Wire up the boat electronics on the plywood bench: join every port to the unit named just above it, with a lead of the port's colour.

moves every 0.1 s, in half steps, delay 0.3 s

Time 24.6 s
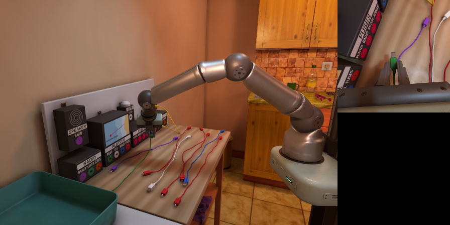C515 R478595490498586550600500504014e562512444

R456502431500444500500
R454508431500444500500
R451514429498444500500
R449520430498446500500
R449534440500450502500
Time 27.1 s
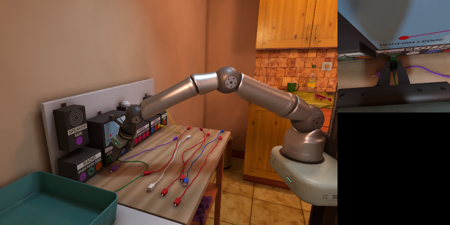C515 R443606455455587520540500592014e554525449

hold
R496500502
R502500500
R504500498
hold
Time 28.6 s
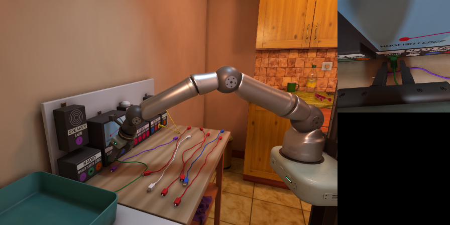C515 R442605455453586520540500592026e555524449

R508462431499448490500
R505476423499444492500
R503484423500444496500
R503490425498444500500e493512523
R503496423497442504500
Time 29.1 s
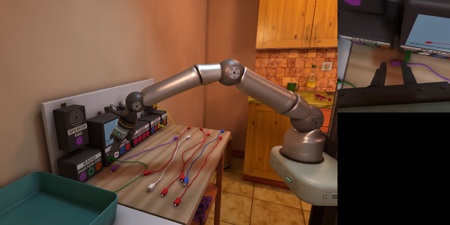C515 R445594443455589505510499599031e557518453

R501502427497442508500
R501504423493444513500
R503510423490446515500
R503514425488446516500
R501524425486448514500
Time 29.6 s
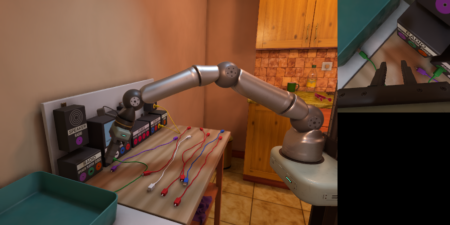C515 R446591422458588480456500590031e555521458

R500532432482456514500
R502536447483466512500
R500534470491480507500
R500524486494490503500
R502510496
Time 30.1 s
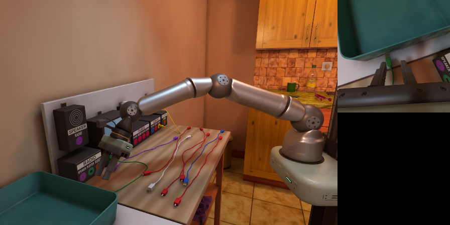C515 R446597401464578449419500559031e550534464

hold
hold
hold
R500508496498494502500
R499518492496490502500
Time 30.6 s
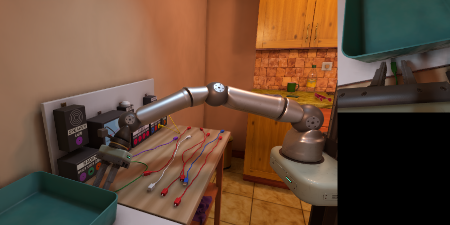C515 R446602396467574442414500550031e548540465

R499532494496490502500
R500538496498490502500
R500536498498494500500
R500526498
R500512500
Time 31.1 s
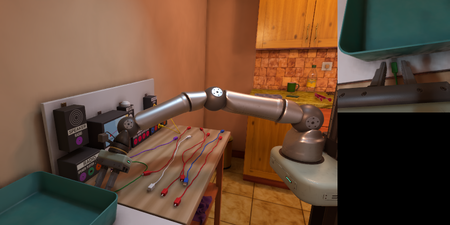C515 R446607395469572438410500544031e547545465

hold
hold
R500500500500500500469
hold
hold
hold
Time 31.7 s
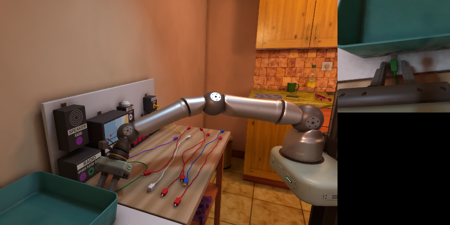C515 R446612395471572437410500543031e546550465

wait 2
R503486508500504500500
R504470518500512500500
R505458528500530500500
R506456534502546500500
R503460540502558500500
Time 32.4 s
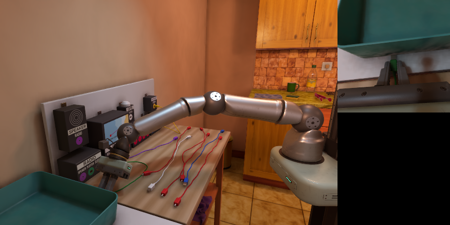C515 R446611395470572437410500544014e546548466

R497468545500564500500
R494478547500564500500
R492484549500566500500
R488490548502566498500
R484494548502566500500
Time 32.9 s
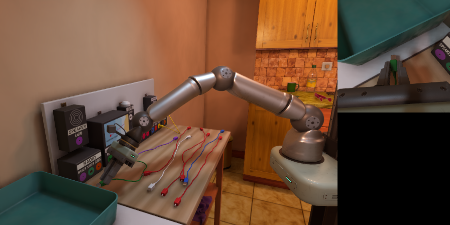C515 R447600405445572457438500579014e555522465

R482504549502566500500
R479514545502566500500
R476526537502562500500
R475536527502556502500
R480538515502540502500
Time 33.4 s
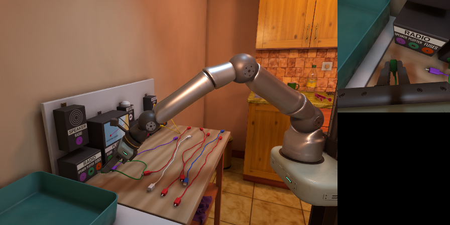C515 R443598420431572497496501600014e564515433

R484534504502522500500
R492520503
R498510500500502500500
hold
hold
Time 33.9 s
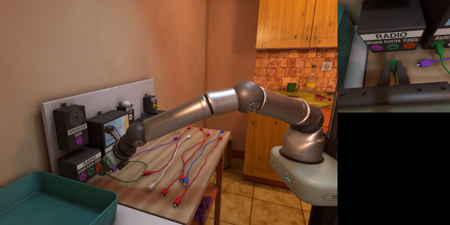C515 R437606427436572527539500592014e561535415

hold
hold
R491498505
R481496510
R479498511
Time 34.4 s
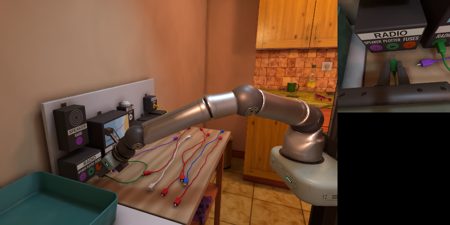C515 R437607427436572528540500592014e561536415

R481498508
R483500506
R483502508
R483500508
R483502508500500502500
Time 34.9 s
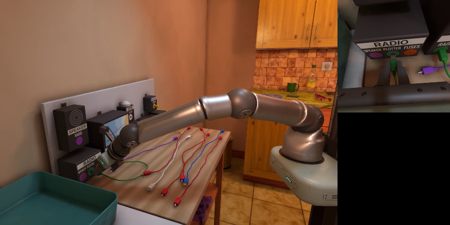C515 R432606429436572528540500592014e557540419

R481502510
R479504513502500504500
R481504510
hold
hold
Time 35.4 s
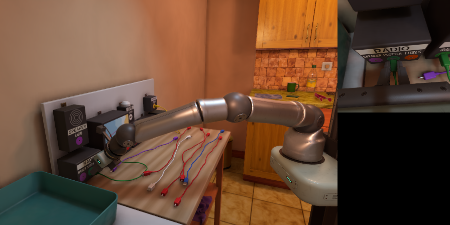C515 R430606430436572528540500592014e555544422

R494502503
R502500498
R504500498
hold
hold
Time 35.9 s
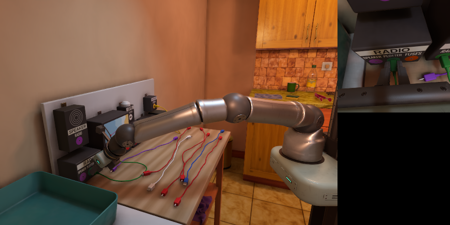C515 R429606431436571528540500592014e555544422

R502500500500500500512
hold
hold
hold
R502496500
R506482501
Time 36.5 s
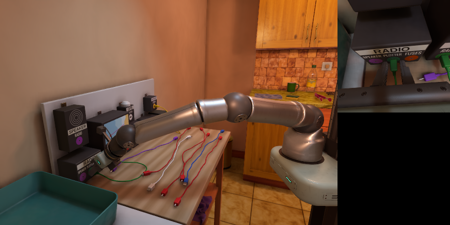C515 R430606430435571528540500592026e555544421

R513466509500504498500
R526454533497516492500
R538450562492526487505
R548456585490534485500
R554470596490540485500
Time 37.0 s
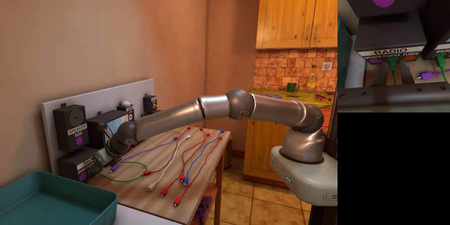C515 R431602431436571529541500591026e557540420

R556482598488542485500
R560488596488544487500
R562490595489548489500
R561496589489548491500
R563498589489548493500
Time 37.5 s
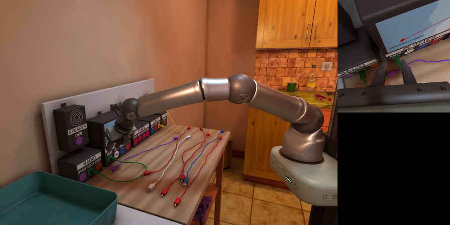C515 R444592454457581540569501573031e558528427

R565500589491550493500
R567502587491550495500
R568506585494550499500
R573506586498550498500
R572508584498550498500
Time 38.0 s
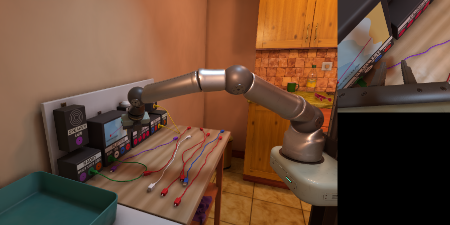C515 R462591479484588544594500534031e558522434

R574510582500548500500
R578512581504546500500
R582518579504546498500
R584522579506544497500
R583526571506536497500
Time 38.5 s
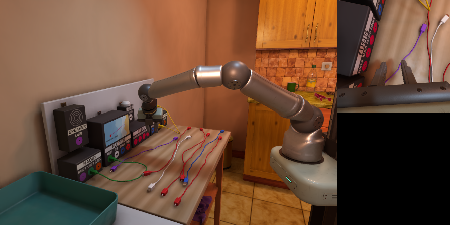C515 R482593503506590544599500487031e559519440

R575530557506530497500
R555530540506520497500
R531528521504510498500
R513516507
hold
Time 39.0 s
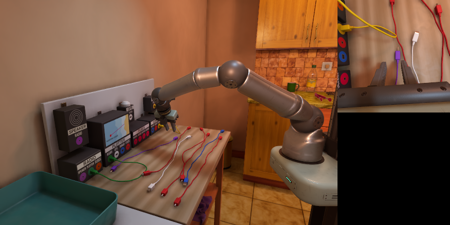C515 R505600523524587542587500450031e558519445

hold
hold
R496516502500506500494
R493534505500510500500
R494540503
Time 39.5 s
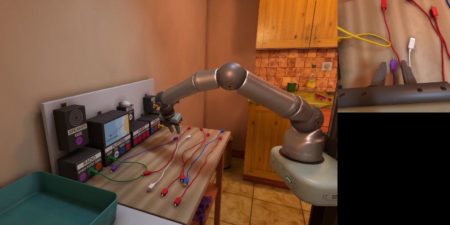C515 R509603526527586543585500447031e557521445

R500532500e490522497
R500518500
hold
R500500500
R500500500500500500475
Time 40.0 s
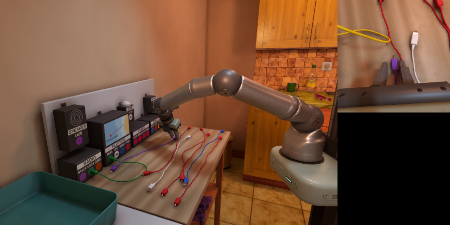C515 R508611526529586541582500443025e554527446

hold
hold
hold
hold
hold
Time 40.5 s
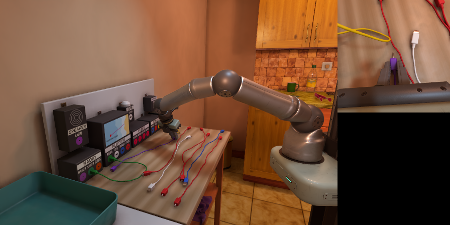C515 R508612526529586541582500443014e553527446

R506484497
R516468496500498500500
R544462497500494500500
R570466500500492500500
R587476518500488500500
R588486542500484500500
R581490571500480498500
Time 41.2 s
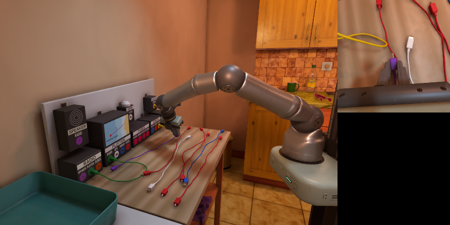C515 R513606526528586542583500445014e557521443

R573490592500476498500
R566486595500474500500
R562478579500474500500
R554470546500476500500
R543464509500476502500
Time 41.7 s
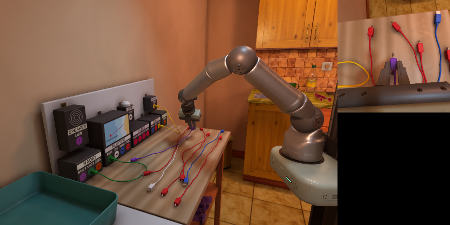C515 R535602540520587546592500460014e566506448

R532456466502474502500
R522450431502472502500
R507450405500470504500
R493452392499470506500
R483458389499472506500
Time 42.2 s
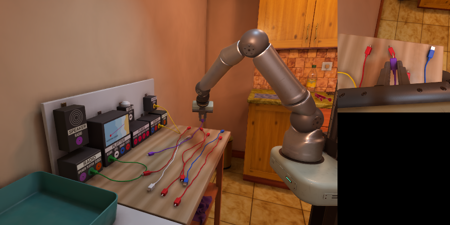C515 R549593548507587550599501484014e581491454

R475464390499472506500
R467470389499472506500
R460472386499472508500
R452474385497472508500
R448478387497472508500
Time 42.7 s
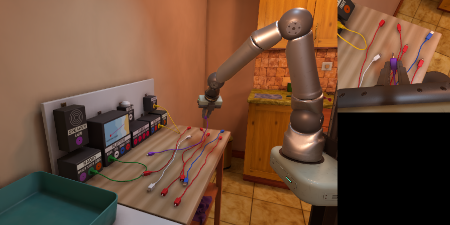C515 R547580519487586549599507513014e608478440

R445484390497474508500
R440486388495474511500
R435488393493474511500
R433492395493474509500
R427496398493474509500
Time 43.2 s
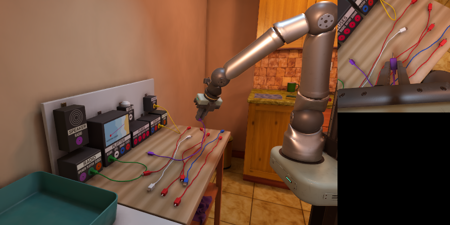C515 R534574488469585542591515538014e623475434

R424500400493474511500
R420504405491474511500
R415508409491474509500
R409512414491476509500
R406516419491478509500
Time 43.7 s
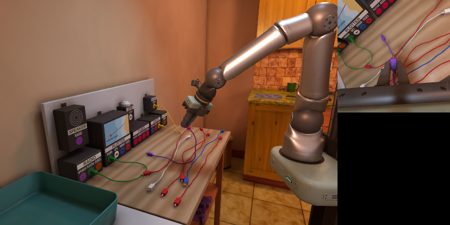C515 R515572459452584527577525558014e620477431

R402522425491478509500
R399526431489478509500
R396532438489480509500
R395536444489480509500
R391542450489480507500
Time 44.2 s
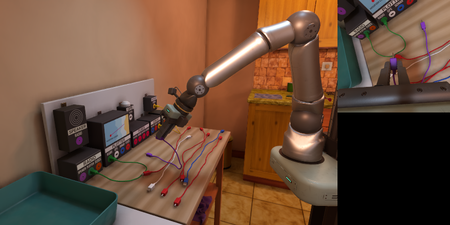C515 R489576435442581509561536571014e602484429

R390544459489482507500
R391552467491484507500
R392560477491484505500
R401568494493488505500
R414570506495492505500
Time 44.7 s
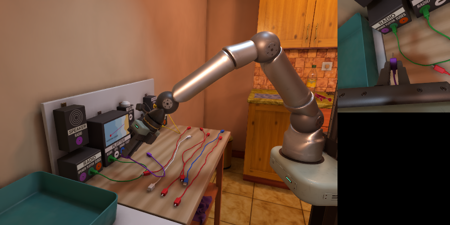C515 R460586419437577489544547577014e576499435

R441558509496494502500
R465540512
R485520510
hold
R500502502
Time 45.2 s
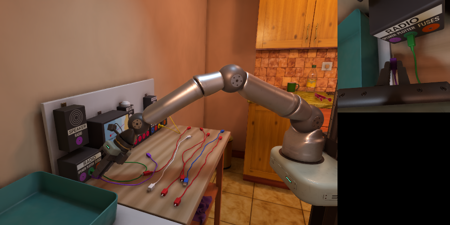C515 R436604416436574478535553578014e555524443

hold
hold
hold
R489500505
R479500509
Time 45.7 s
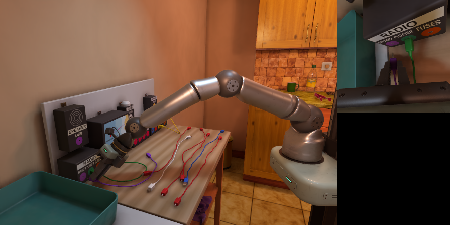C515 R434606418436573478534553578014e554527444

R477502511
R481500510
R483498508500500502500
R485500506
R485500508
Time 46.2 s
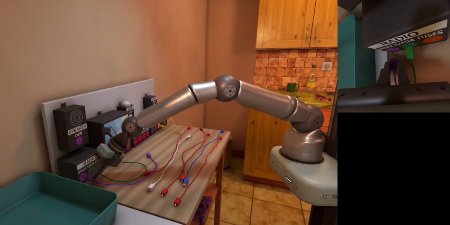C515 R430606419436574478534553578014e552531444

R481500510500502502500
R481502510
R481502510502502504500
R485502508
hold
